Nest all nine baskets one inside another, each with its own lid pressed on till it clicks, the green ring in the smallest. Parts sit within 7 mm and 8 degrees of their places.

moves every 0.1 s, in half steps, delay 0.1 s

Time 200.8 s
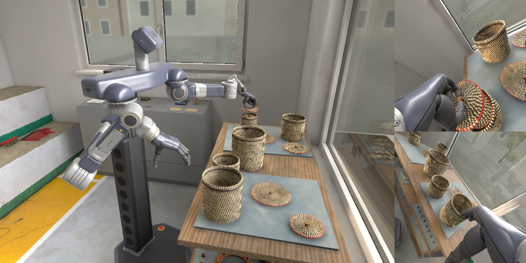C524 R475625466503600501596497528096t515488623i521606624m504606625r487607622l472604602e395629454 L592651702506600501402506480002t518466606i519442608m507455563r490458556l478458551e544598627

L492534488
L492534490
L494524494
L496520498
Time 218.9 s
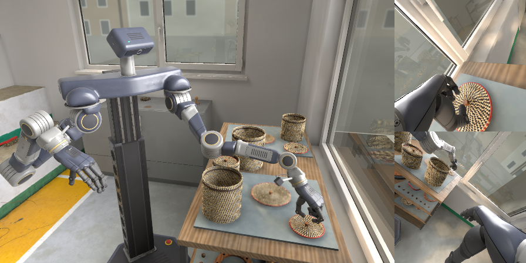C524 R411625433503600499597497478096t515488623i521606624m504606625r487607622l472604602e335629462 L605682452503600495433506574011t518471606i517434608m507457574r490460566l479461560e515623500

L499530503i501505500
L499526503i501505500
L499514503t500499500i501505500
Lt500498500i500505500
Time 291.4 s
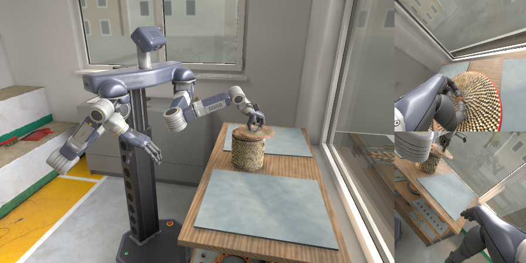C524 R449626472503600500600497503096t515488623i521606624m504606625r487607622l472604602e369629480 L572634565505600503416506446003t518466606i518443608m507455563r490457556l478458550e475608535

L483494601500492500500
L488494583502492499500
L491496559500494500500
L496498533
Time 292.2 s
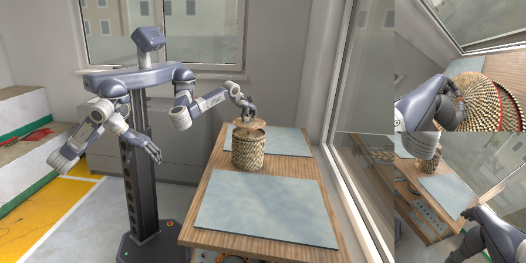C524 R449626471503600500600497503096t515488623i521606624m504606625r487607622l472604602e369629480 L569632587505600503420506440003t518466606i518443608m507455563r490457556l478458550e480607535

hold
L499498504
L498508494
L497522476
L494530468e468522506
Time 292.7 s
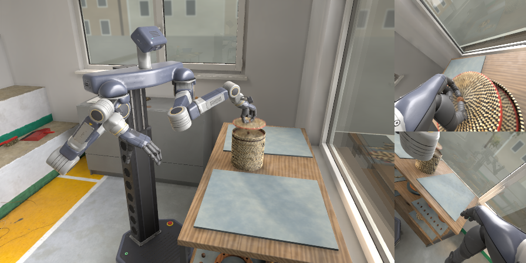C524 R449625472503600500600497503096t515488623i521606624m504606625r487607622l472604602e369629480 L569635584505600503420506441003t518466606i518443608m507455563r490457556l478458550e478609535

L494528475e475516506
L497524484e485514505
L498522494e493512504
L501520502
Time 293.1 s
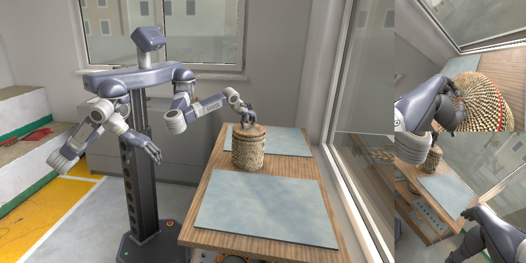C524 R449626472503600500600497503096t515488623i521606624m504606625r487607622l472604602e369629480 L568640580505600503420506441003t518466606i518443608m507455563r490457556l478458550e474612536

L501518504
L499518503
L499522503
L499524503
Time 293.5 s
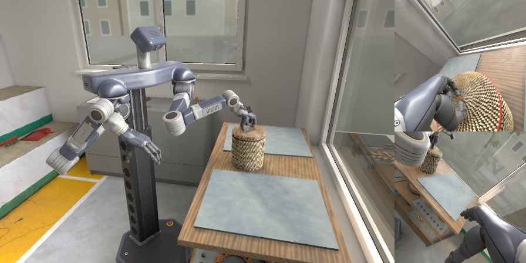C524 R448625472504600500600496503096t515488623i521606624m504606625r487607622l472604602e369629480 L568643580507600503420507441003t518466605i518441607m507455563r490457556l478458550e473614537

L501522504
hold
hold
L501516504t500495499i501507498
L501510504t500500501i500501500
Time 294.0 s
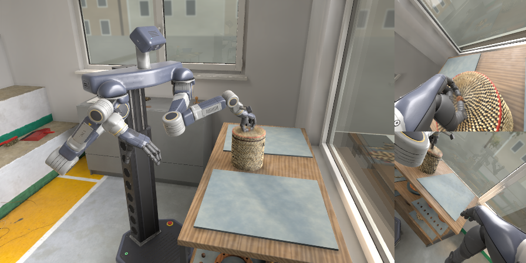C524 R448626472504600500600496503096t515488623i521606624m504606625r487607622l472604602e369629480 L568643580506600503420507441003t518465605i518441607m507455563r490457556l478458550e474614537

L501504504t500502500i500499500
L501500504t500504501i500497500
L501498504t500505501i499496500
L499492503t500508500i499492500m500501503r500501502l500501501
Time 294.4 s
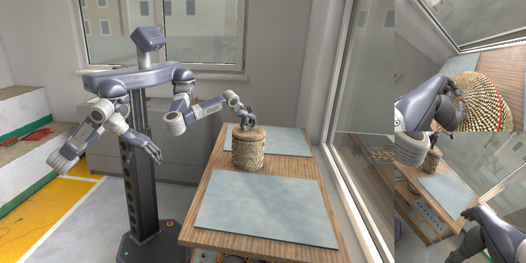C524 R449626472503600500600497503096t515488623i521606624m504606625r487607622l472604602e369629480 L568643580505600503420506440006t517468605i518440607m507455563r490457556l478458550e474614537

L497472505500494500500t500508501i499493500m500501506r500504504l501502505
L495452512500488500500t500504501r500501505l500502504e512472492
L490442536500484500500m500500506r500501503l501502506e520466490
L480444565501480502500m500500505r500499505e531466491
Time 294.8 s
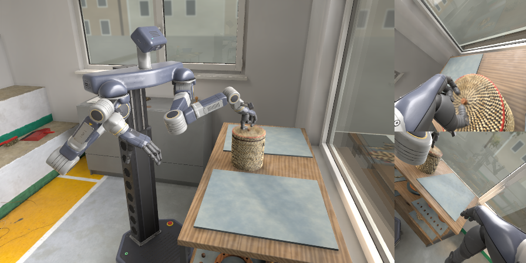C524 R449625471503600500600497503096t515488623i521606624m504606625r487607622l472604602e369629480 L567635581505600503423506436016t517475606i517432607m507456568r490459560l478460554e476609535

L473466590501478502500t500499500m500501505l501500504e536478493
L471488601500478500500l500500502e537488497
L467498604500476500500r500500502l500500502e541490498
L467500604500476500500e552488500
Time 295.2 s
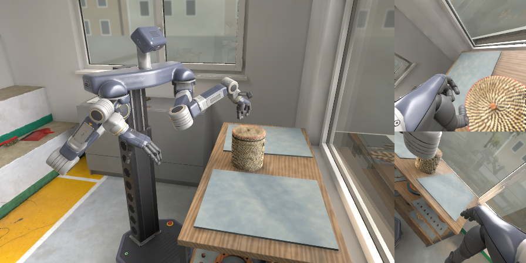C524 R449625472503600500600497503096t515488623i521606624m504606625r487607622l472604602e369629480 L561629601504600504435506424015t517474606i517432607m507457574r490459564l479461559e485604535

L467500602503478501500e560484504
L470498599503478501500r500501501
L475500583500482500500
L481500560500488500500
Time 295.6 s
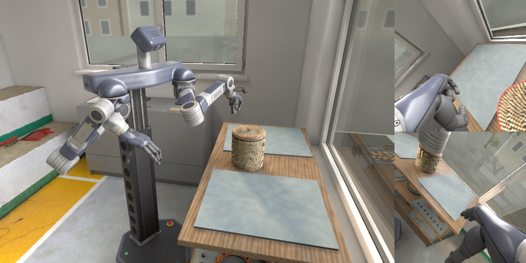C524 R449625472503600500600497503096t515488623i521606624m504606625r487607622l472604602e369629480 L554629622503600505449506414015t517474606i517432607m507457574r490459566l479461560e500600536

L489500533
L497500511502498499500
L499500503
hold
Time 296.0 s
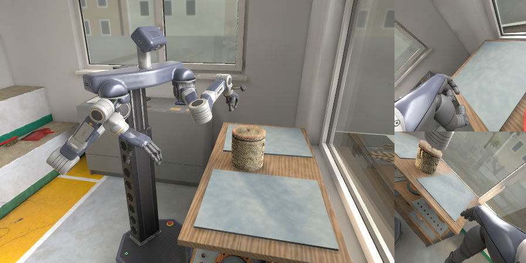C524 R449625472503600500600497503096t515488623i521606624m504606625r487607622l472604602e369629480 L553629628503600506452506412015t517474606i517432607m507457574r490460566l479461560e503600537

hold
hold
L501502504
hold
hold
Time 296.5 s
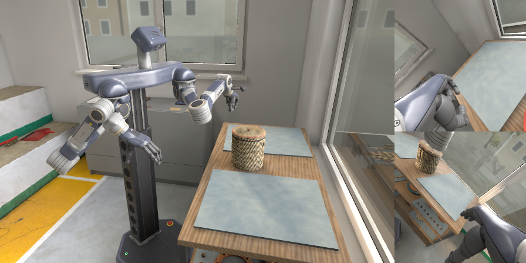C524 R449625472503600500600497503096t515488623i521606624m504606625r487607622l472604602e369629480 L553629628503600506452507412015t517474606i517432607m507457574r490460566l479461560e503600537

hold
hold
hold
hold
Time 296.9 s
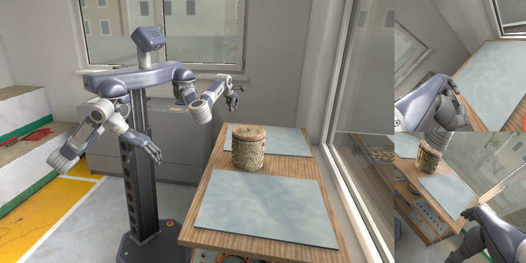C524 R449625472503600500600497503096t515488623i521606624m504606625r487607622l472604602e369629480 L553629628503600506452507412015t517474606i517432607m507457574r490460566l479461560e503600537

hold
hold
hold
hold
